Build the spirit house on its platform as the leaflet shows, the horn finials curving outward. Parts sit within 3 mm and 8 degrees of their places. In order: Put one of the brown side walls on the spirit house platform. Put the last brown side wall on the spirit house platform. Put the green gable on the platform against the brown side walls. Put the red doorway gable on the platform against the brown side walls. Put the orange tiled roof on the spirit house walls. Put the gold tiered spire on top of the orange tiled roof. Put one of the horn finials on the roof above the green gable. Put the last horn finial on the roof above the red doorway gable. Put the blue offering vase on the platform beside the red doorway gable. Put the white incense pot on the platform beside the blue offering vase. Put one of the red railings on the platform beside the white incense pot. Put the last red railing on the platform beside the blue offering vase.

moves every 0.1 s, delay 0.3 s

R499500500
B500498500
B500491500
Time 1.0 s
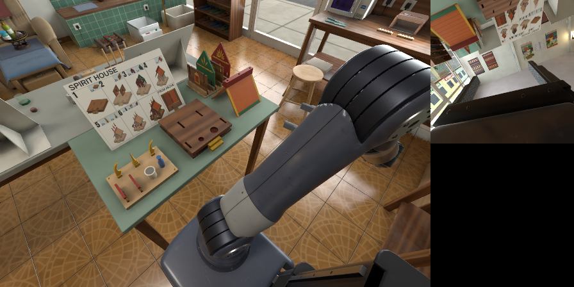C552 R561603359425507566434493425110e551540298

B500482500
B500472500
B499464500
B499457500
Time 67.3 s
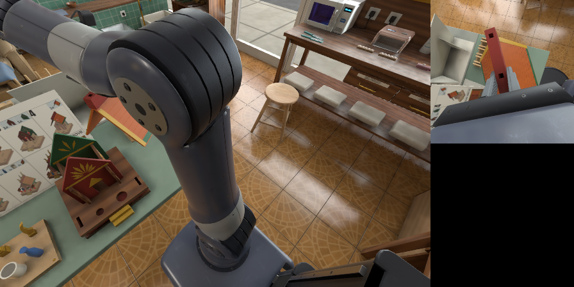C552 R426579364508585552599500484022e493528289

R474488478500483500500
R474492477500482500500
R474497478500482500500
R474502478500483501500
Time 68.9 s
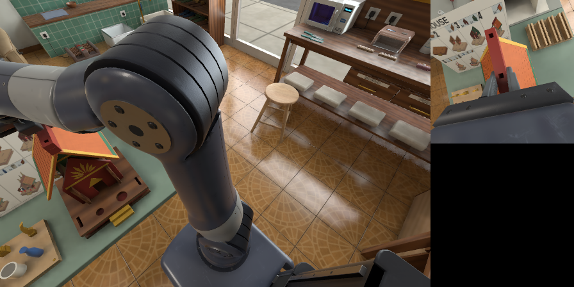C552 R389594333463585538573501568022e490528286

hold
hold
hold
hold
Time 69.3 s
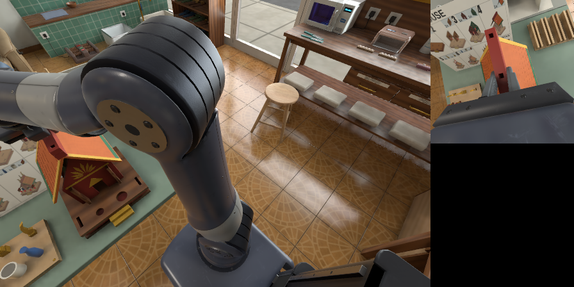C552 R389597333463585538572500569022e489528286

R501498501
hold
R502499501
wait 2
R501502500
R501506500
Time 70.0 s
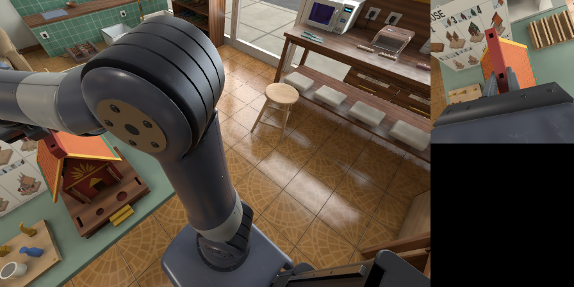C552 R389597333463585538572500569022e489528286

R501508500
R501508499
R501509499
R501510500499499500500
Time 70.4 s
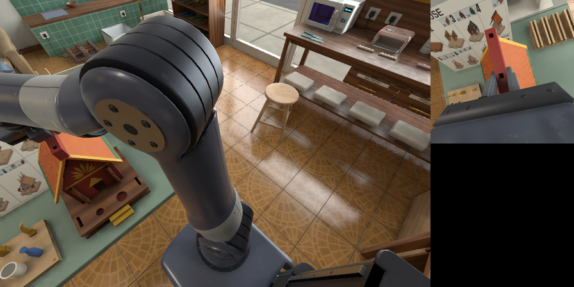C552 R389600333463585538572500569022e489528287

R501510501
R502508501
R502504500
hold
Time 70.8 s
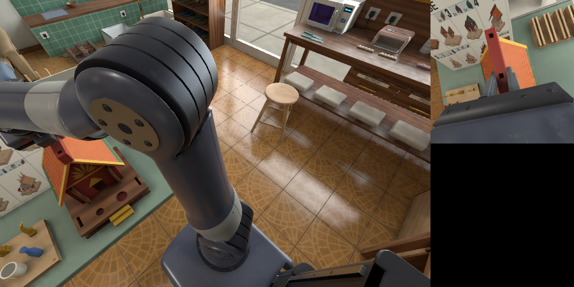C552 R389605333463585537572501570022e487529287

R501500500
hold
R501501500500500500515
R501501500500500500513
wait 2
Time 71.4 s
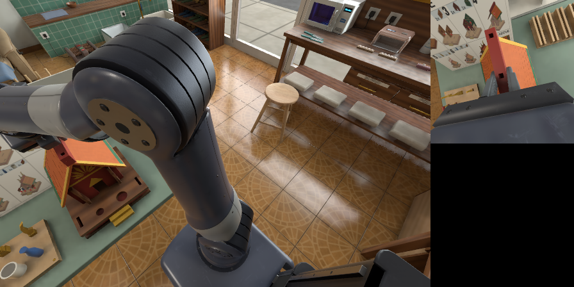C552 R389606333463585537572501570022e487529287

hold
hold
R503490498
R506481495
R508472491
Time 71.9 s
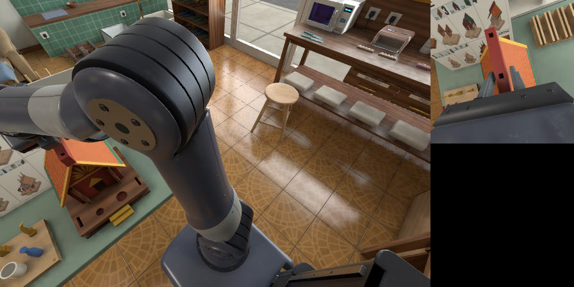C552 R389606333463585537572501570035e487529287

R506470487
R496478474
R484490462500500500506
R476503457
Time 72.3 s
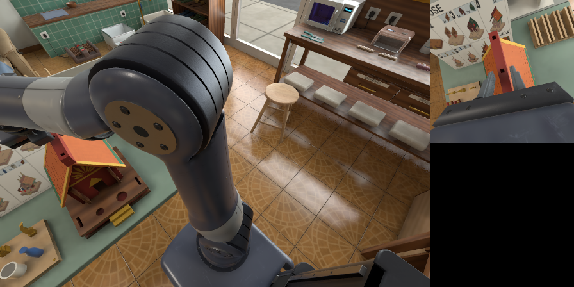C552 R391596329462585537572501570035e492528285

R474513458
R473519460
R473523462
R473526463
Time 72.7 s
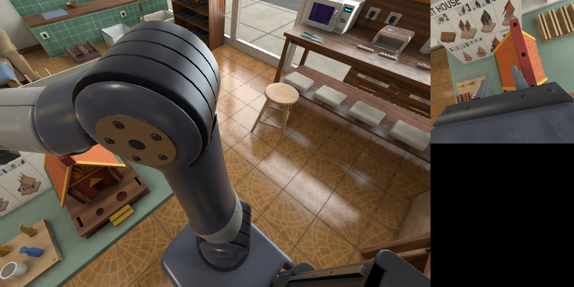C552 R382596312463585538572501570041e486529283

R474527465500499501505
R474531465
R475531468
R475534469
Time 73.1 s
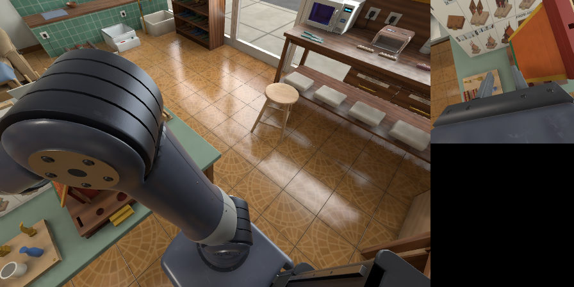C552 R370608295463585537572501570042e472533279

R476536471
R476538473
R476538475
R477541478
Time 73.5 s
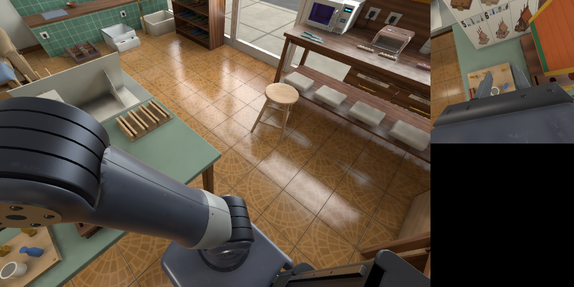C552 R359623281463585537572501570046e458541273

R479543482
R482540488
R486535494
R491527499
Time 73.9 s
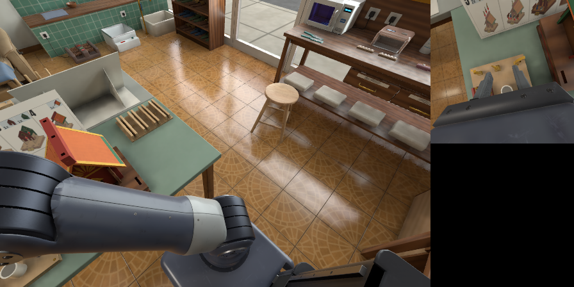C552 R348641271463585537572501570046e444554267

R495517501
R498508502
hold
hold
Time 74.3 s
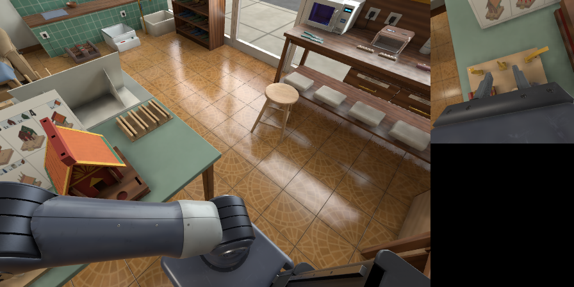C552 R343654270463585537572501570046e437562265

hold
R498506504
R494514508500501500492
R492519510
R492519509500500500487
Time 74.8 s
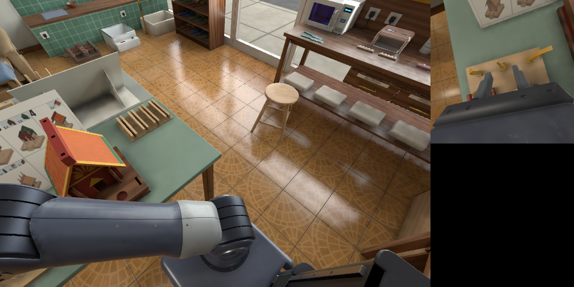C552 R343654270462585537571501570046e436562265

R493517508
R495513506
R498507504
hold
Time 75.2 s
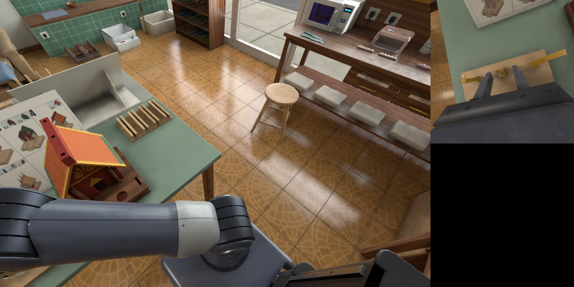C552 R339663274463585537572501569046e431570266

R501499500
R501498499500500500467
hold
R501499500
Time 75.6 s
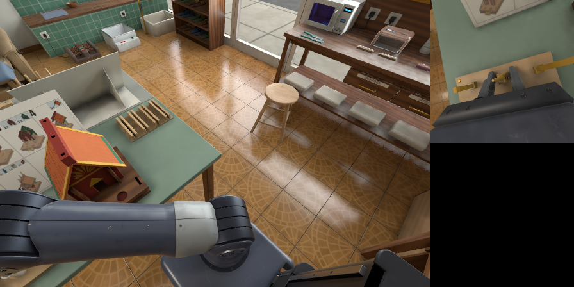C552 R338666275463585537572501569033e430571267

hold
hold
hold
R501492500
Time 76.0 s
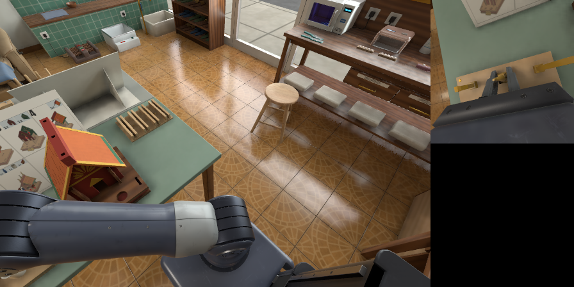C552 R338666275463585537572501569021e430571267

R501485500
R501479500
R501476501
R501478501
R501485500
R501492500
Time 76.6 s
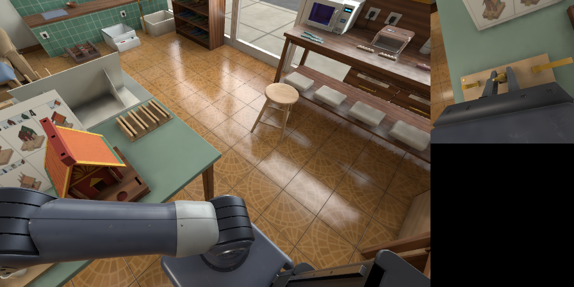C552 R338659275463585537572501570021e433567267

hold
hold
R503490502
R505481505
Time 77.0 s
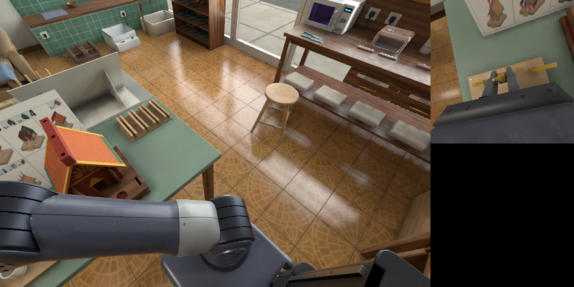C552 R338654275463585537572501570021e434566267

R510472511
R516467517
R521461523
R524461527
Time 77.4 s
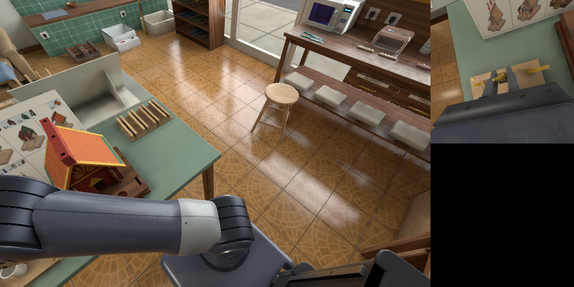C552 R340647278463585537572501570021e437561269

R526462529
R526464530
R527464530
R528464531
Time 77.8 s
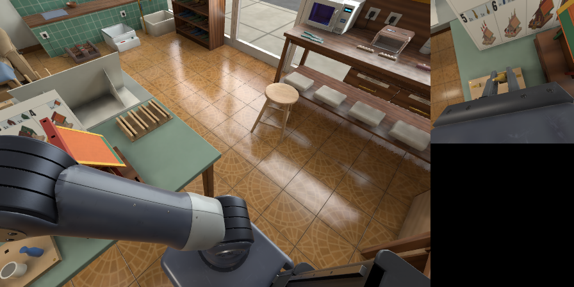C552 R350630289462585537572501570021e449548275

R528466531
R528466532
R528467532
R528469532
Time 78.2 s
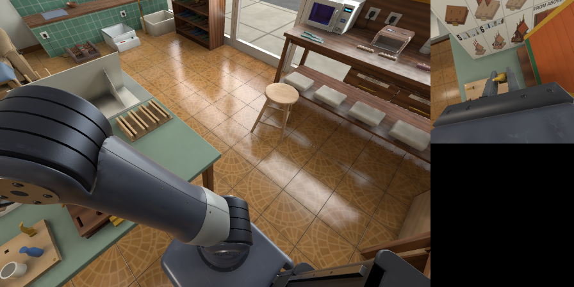C552 R361615302462585537572501570021e463538281

R529470533
R530470533
R529473531
R527476530
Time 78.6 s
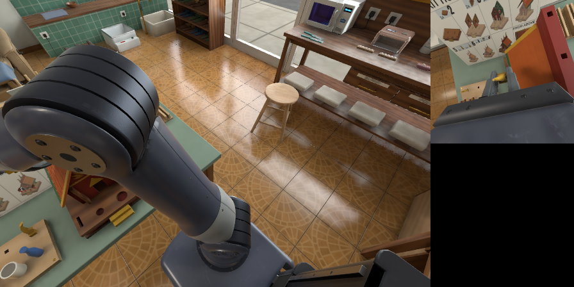C552 R372603315462585537572501570021e473533284

R523483527
R519490522
R514499516
R509505509
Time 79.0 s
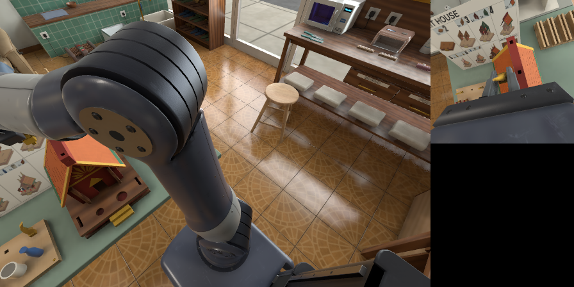C552 R384591329462585537572501570021e487529286

R505505505
hold
hold
hold
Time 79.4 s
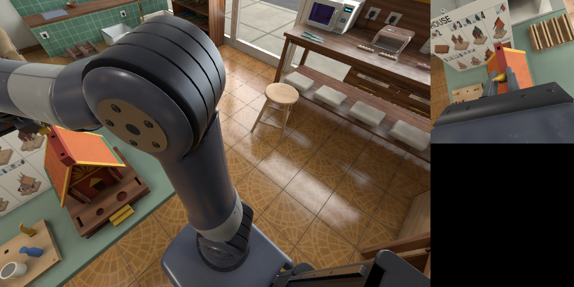C552 R388592334463585538572501570021e490528287

R500503500
R500507500
R500508500
R501508500
R501508500
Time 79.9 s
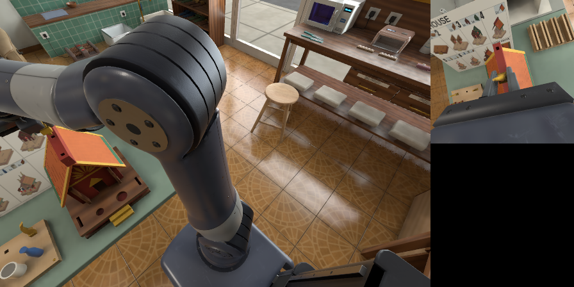C552 R388593334463585538572501570021e489528287

R501509500
R501505500
hold
hold
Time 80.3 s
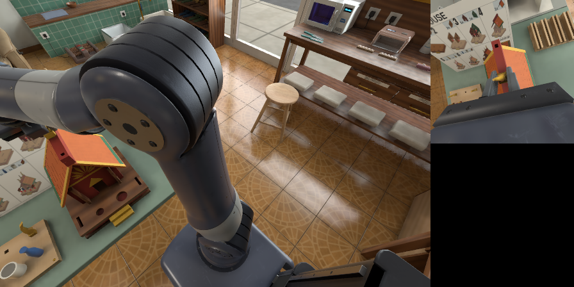C552 R388597334463585538572501570021e488528287

R501500500499500500514
hold
R501500500500500500500
hold
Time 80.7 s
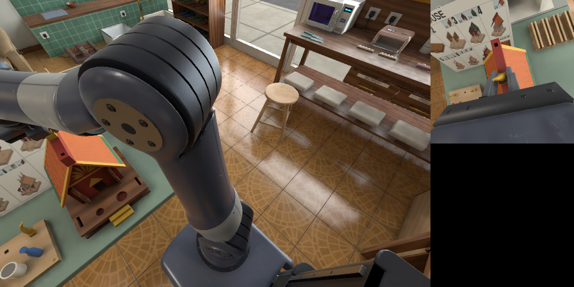C552 R388598334462585538572501570022e488528287

hold
R501499501
hold
hold
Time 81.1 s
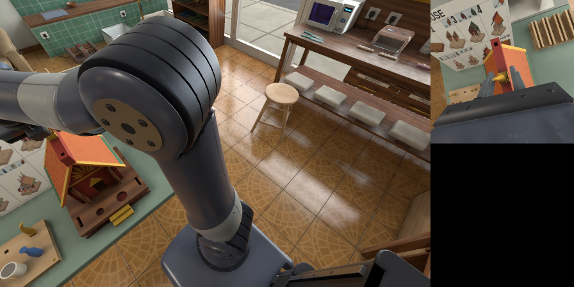C552 R388598334463585537572501570035e488528287

hold
R503491498
R506482495
R508473492
R510468489
R513471479501500501500
R513479467501500501505
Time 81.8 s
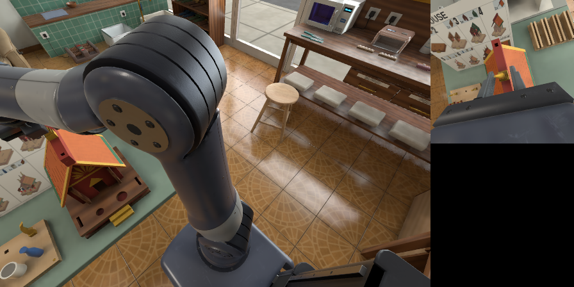C552 R390593332463585537572501570035e492528286

R508498459501500501500
R500518459501500501500
R492530462501500501500
R488535466
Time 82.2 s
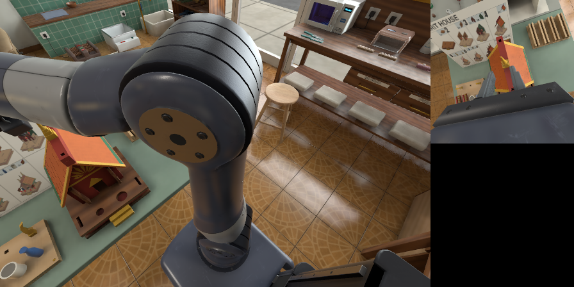C552 R394582321461584538572501570040e500527282

R484538469500500501500
R482539472500499501506
R480540475500499501500
R478541477
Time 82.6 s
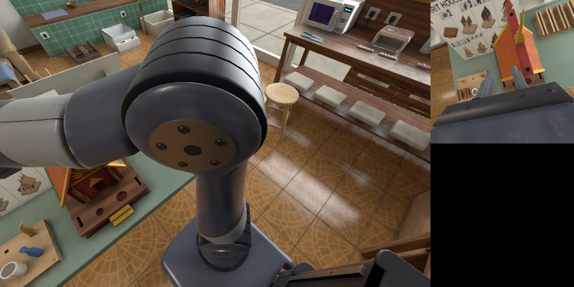C552 R391596304461583540572501569040e494527281

R477541479501500501500
R476541480
R475541482
R474541485
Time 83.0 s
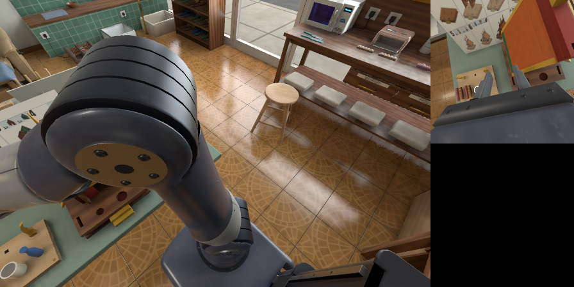C552 R381614294460582540572501570046e479531278

R474541487
R474542488
R476537491
R481532495
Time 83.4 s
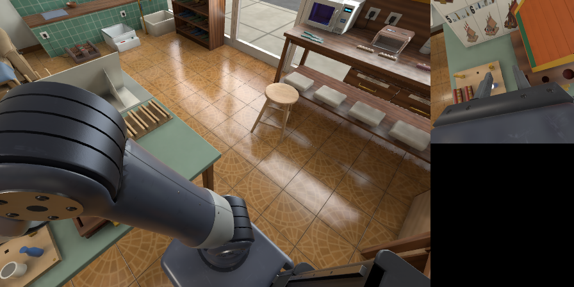C552 R370633286460582541572501569046e461540273

R487523499
R492515501
R497507501
hold
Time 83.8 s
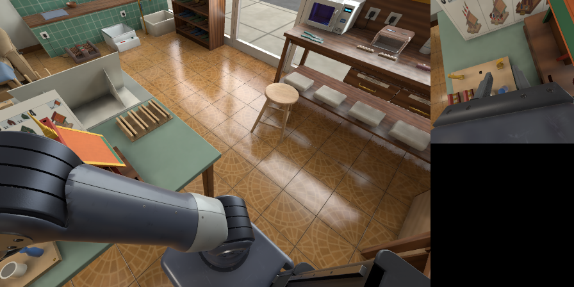C552 R360649282460582541572501569046e448549271

R501499500
hold
R500501501
R497507504
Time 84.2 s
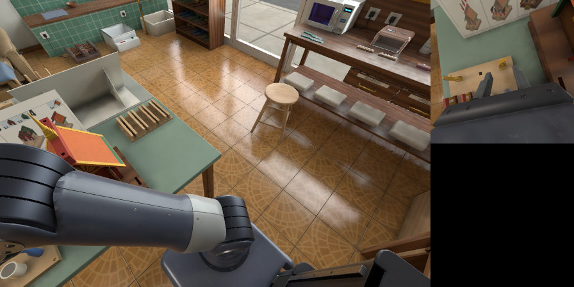C552 R358652283460582541572501570046e447550270

R494513508500500500492
R492518511
R491519511499500500490
R493516509
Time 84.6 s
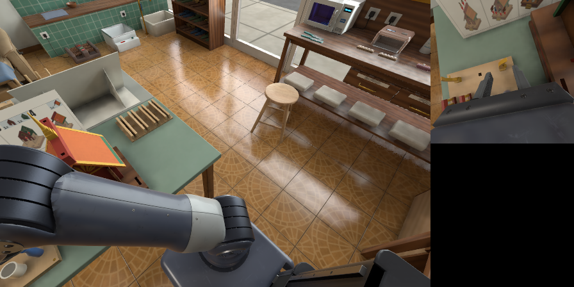C552 R357655284460582541572501570043e444552271

R495513507
R497507504
hold
hold
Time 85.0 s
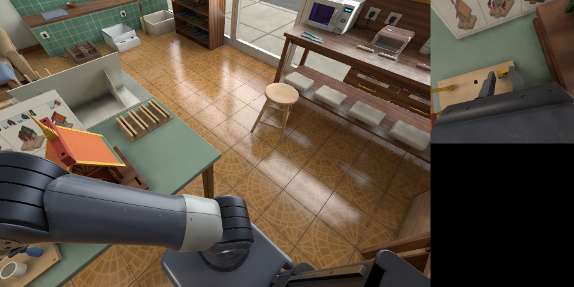C552 R353662288460582540572501570033e439558273

R502499500500500500467
R501499500
hold
R501499500
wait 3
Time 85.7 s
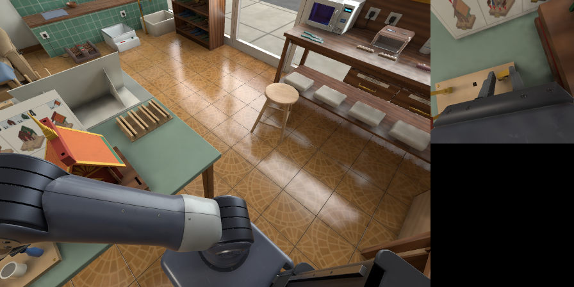C552 R353663288460582540572501570033e439558273

hold
hold
hold
R501492500
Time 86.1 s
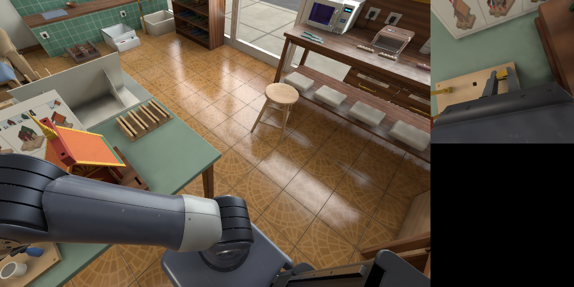C552 R353663288460582540572501570020e439558273

R501485500
R501478500
R501476501
R501479500
R501486500
R501492500
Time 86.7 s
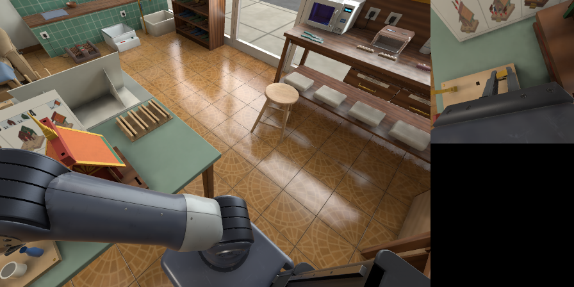C552 R353658288460582540572501570020e441555273

hold
hold
hold
R501491501500498500500
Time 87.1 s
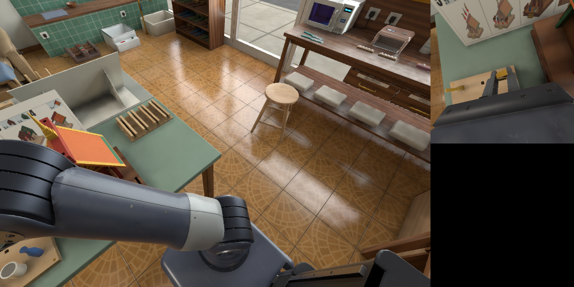C552 R353651288460582540572501570020e444552273

R501481502500496500500
R502471506500492501500
R504464509500489500500
R505458514500487500500
R506455518500485500500
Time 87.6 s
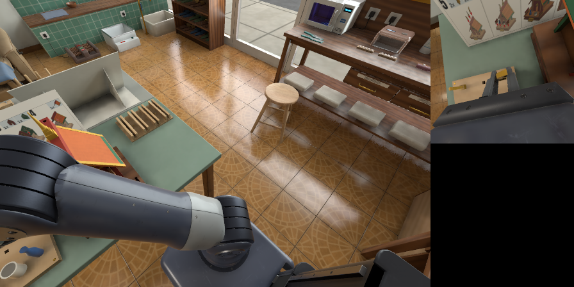C552 R353646289458582538568501573020e448548275

R508455522500484500500
R508457523500484500500
R509458524499483500500
R510459525499482500500
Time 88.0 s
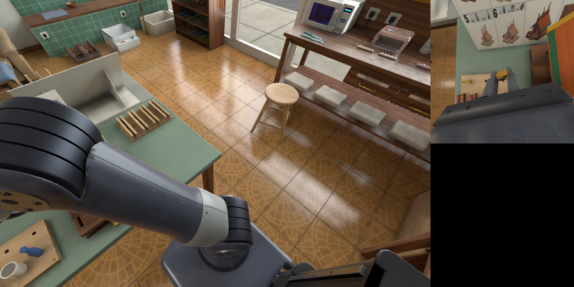C552 R355627296450582529551501586020e461539281

R510462526500482500500
R510464527500482500500
R510467527500482500500
R511470526500483500500
